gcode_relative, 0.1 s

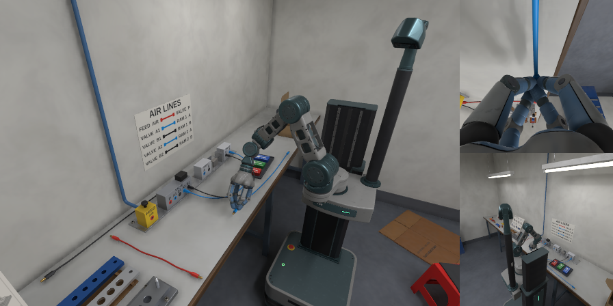R 364 -340 75, 56 2 -83, 56 73 40, 0, tips 0 -13 160, 14 0 160, 0 -2 153, -11 0 158. Base. Camera 1150 93 822, -76 -45 -47, -51 86 -1

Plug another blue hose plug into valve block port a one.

G91 G1 X4.0 Y-10.5 Z5.5 A-0.2 B-0.4 C-3.8 S0.0
